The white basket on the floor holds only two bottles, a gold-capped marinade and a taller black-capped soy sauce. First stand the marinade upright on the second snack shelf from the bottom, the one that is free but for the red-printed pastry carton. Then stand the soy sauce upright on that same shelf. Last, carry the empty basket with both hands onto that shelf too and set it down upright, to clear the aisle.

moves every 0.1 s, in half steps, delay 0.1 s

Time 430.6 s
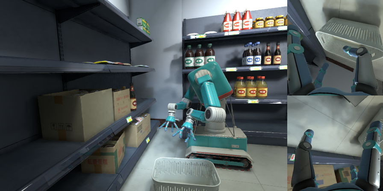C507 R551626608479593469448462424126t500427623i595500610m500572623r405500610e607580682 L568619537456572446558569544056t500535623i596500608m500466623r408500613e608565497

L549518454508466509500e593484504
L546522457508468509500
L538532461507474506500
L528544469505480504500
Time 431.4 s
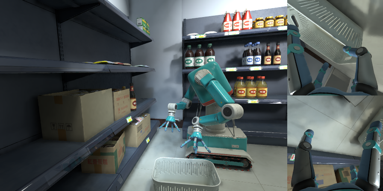C507 R551626608479593469448462424126t500427623i595500610m500572623r405500610e607580682 L583634521472574439531568567056t500535623i596500608m500466623r408500613e631562499

L499518498e496506505
L500504500500500500500e497502503
hold
hold
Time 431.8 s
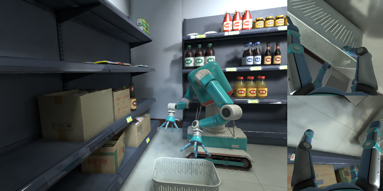C507 R551626608479593469448462424126t500427623i595500610m500572623r405500610e607580682 L583639520472574439530567567056t500535623i596500608m500466623r408500613e630563500

hold
L500498500
hold
L500500500
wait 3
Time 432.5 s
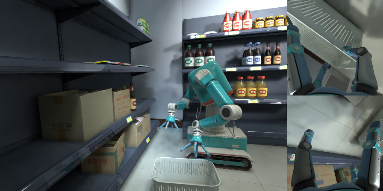C507 R551626608479593469448462424126t500427623i595500610m500572623r405500610e607580682 L583640520472574439531567567056t500535623i596500608m500466623r408500613e630563500

L503526497t500495500m500505500r495500496
L506550493
L506554493t500499500m500502500
L504544495t500493498i498500502m500511497r499500499
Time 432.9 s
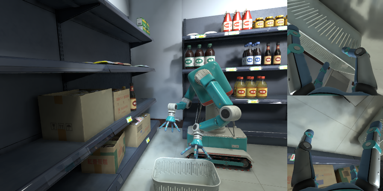C507 R551626608479593469448462424126t500427623i595500610m500572623r405500610e607580682 L584647520472574439531567567048t500531623i596500608m500469623r405500610e630565502

L503528497t500497500i500500501m500504500r499500499e491512508
L502514499t500496500m500505500
L501506498t500497501m500503501
Lt500496500m500504500
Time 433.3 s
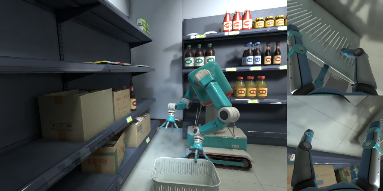C507 R551626608479593469448462424126t500427623i595500610m500572623r405500610e607580682 L584653519472574439531567567039t500527623i596500609m500475623r406500610e629568504

Lt500496500i501500499m500505500
Lt500496500m500505500
Lt500496500m500505500
Lt500496500m500505500
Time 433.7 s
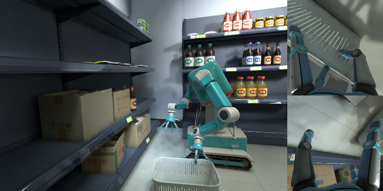C507 R551626608479593469448462424126t500427623i595500610m500572623r405500610e607580682 L584653519472574439531567567029t500522623i595500610m500480623r406500610e628568504

Lt500496500m500505500
Lt500496500m500505500
Lt500496500m500505500
Lt500496500m500505500
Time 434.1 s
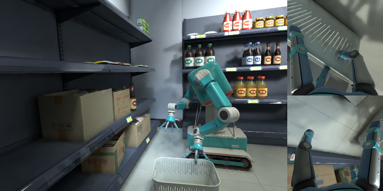C507 R551626608479593469448462424126t500427623i595500610m500572623r405500610e607580682 L584653519472574439531567567019t500517623i595500610m500485623r406500610e628568504

Lt500496500m500505500
Lt500496500m500505500
Lt500496500m500506500
Lt500496500m500506499
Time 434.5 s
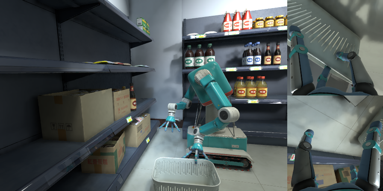C507 R551626608479593469448462424126t500427623i595500610m500572623r405500610e607580682 L584653519472574439531567567009t500512623i595500610m500490624r406500610e628568504

Lt500496500m500506499
Lt500495500m500501499
Lt500493496i501500499m500514492r499500499
Lt500484488i498500501m500527479r501500501
Lt500476480i496500503m500537465r504500503
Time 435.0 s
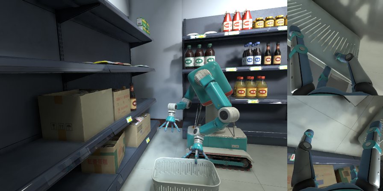C507 R551626608479593469448462424126t500427623i595500610m500572623r405500610e607580682 L584653519472574439531567567002t500508623i594500610m500493624r406500610e628568504

Li494500504r506500505
Li496500503r506500505
Lt500478483i498500502r505500504
Lt500479484i499500500r505500503
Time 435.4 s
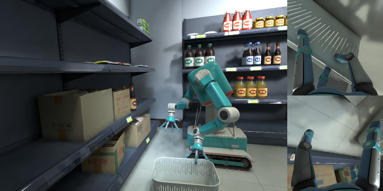C507 R551626608479593469448462424126t500427623i595500610m500572623r405500610e607580682 L584653519472574439531567568000t500507621i585500617m500494623r411500614e628568504

L500494500
Li499500501
Li495500503r506500504
hold
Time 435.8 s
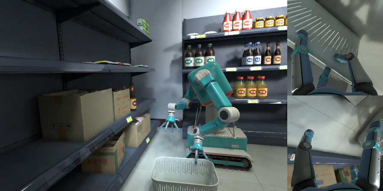C507 R551626608479593469448462424126t500427623i595500610m500572623r405500610e607580682 L584653519472574439530567568000t500507621i585500617m500494623r413500616e629567504

Li498500501
R501500498494500505500t500509500m500492500 L502498507498508499500i499500501r505500503
R501502496484502512500t500512500m500488500 L505498518498522499500
R501504496482502511500t500511500m500489500 L505498526498532499500
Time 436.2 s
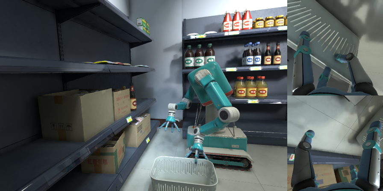C507 R551627608477591466448459425123t500432624i595500610m500568624r405500610e608581682 L584653520470574440533567566000t500506621i582500620m500494623r415500617e629567504

Rt500508499m500490499 L503498526498536499500i503500498m500536465
R501498498497500503500t500507500m500490500 L501498525500536500500e489494488
Rt500506500m500489500 L499498525499534502500e485494487
R502500499494502505500t500506500m500488500 L497496526498534501500
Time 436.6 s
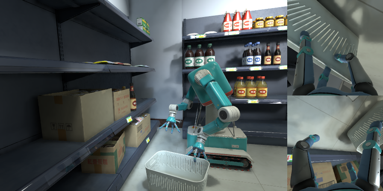C507 R551627607472587460450451428098t500444623i595500610m500555623r405500610e611583685 L584653526456574450549567556000t500506621i582500619m500494623r416500618e628566502

R501502496485502510500t500506500m500489500 L494496527498534499500
R501510496479502515500t500507500m500489500 L492498529500534500500
R502516494479504517500t500507500m500488500 L489498530500534500500t500480485r504500502
R502520494479504517500t500508500m500495500 L487498532498534499500
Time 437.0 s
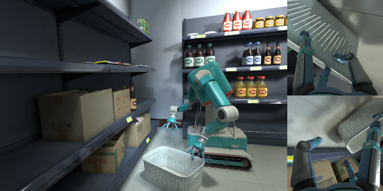C507 R551629606465580451453440435077t500451623i595500610m500542623r405500610e616585687 L583653532445574463562567542000t500506621i582500619m500494623r416500618e625565500

R501524496479502515500t500508500m500495500 L482496532498534499500
R502526494481502515500t500511500m500496500 L480496532499534502500r505500503e469500493
R502528494482502513500t500504499i501500499m500491498r499500499 L478498531499534502500
R502526494484502512500t500515496i499500501m500475492r501500501 L475498528500532500500
